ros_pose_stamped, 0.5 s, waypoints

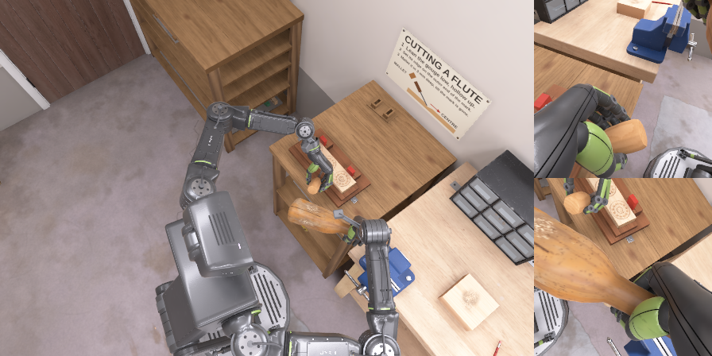R 434 -37 1067, -39 -14 -91, 68 62 -39, 0, tips 15 47 121, 22 49 125, 5 43 122, -13 47 122, -27 48 109. L 441 200 980, -48 -43 -77, -78 61 14, 30, tips -3 -22 122, 21 -66 125, 4 -69 125, -12 -70 122, -27 -68 109. Base. Camera 95 -264 2278, 14 39 -91, 93 -38 -2
right_pose: {position: {x: 0.4336, y: -0.0372, z: 1.0666}, orientation: {x: -0.406, y: -0.888, z: 0.150, w: 0.152}}
right_gripper: {position: 0.0000}
right_thumb: {thumb_x: 0.0148, thumb_y: 0.0466, thumb_z: 0.1205}
right_index: {index_x: 0.0218, index_y: 0.0487, index_z: 0.1251}
right_middle: {middle_x: 0.0048, middle_y: 0.0428, middle_z: 0.1216}
right_ring: {ring_x: -0.0128, ring_y: 0.0466, ring_z: 0.1217}
right_little: {little_x: -0.0267, little_y: 0.0476, little_z: 0.1091}
left_pose: {position: {x: 0.4415, y: 0.1998, z: 0.9796}, orientation: {x: 0.432, y: -0.835, z: 0.084, w: 0.331}}
left_gripper: {position: 0.0304}
left_thumb: {thumb_x: -0.0030, thumb_y: -0.0222, thumb_z: 0.1217}
left_index: {index_x: 0.0211, index_y: -0.0662, index_z: 0.1248}
left_middle: {middle_x: 0.0042, middle_y: -0.0691, middle_z: 0.1253}
left_ring: {ring_x: -0.0125, ring_y: -0.0702, ring_z: 0.1221}
left_little: {little_x: -0.0272, little_y: -0.0679, little_z: 0.1091}
base: {forward: 0.0000, left: 0.0000, turn_left: 0.000}

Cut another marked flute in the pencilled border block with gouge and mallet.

right_pose: {position: {x: 0.4332, y: -0.0372, z: 1.0685}, orientation: {x: -0.404, y: -0.889, z: 0.145, w: 0.160}}
right_thumb: {thumb_x: 0.0229, thumb_y: 0.0851, thumb_z: 0.0937}
right_index: {index_x: 0.0168, index_y: 0.0175, index_z: 0.1054}
right_middle: {middle_x: 0.0053, middle_y: 0.0356, middle_z: 0.1174}
right_little: {little_x: -0.0269, little_y: 0.0475, little_z: 0.1082}
left_pose: {position: {x: 0.4438, y: 0.1952, z: 0.9868}, orientation: {x: 0.445, y: -0.825, z: 0.078, w: 0.340}}
left_gripper: {position: 0.0147}
left_thumb: {thumb_x: 0.0059, thumb_y: -0.0589, thumb_z: 0.1094}
left_index: {index_x: 0.0201, index_y: -0.0488, index_z: 0.1189}
left_middle: {middle_x: 0.0043, middle_y: -0.0584, middle_z: 0.1220}
left_ring: {ring_x: -0.0119, ring_y: -0.0646, ring_z: 0.1209}
left_little: {little_x: -0.0262, little_y: -0.0659, little_z: 0.1091}
base: {forward: 0.0001, left: 0.0002, turn_left: 0.000}
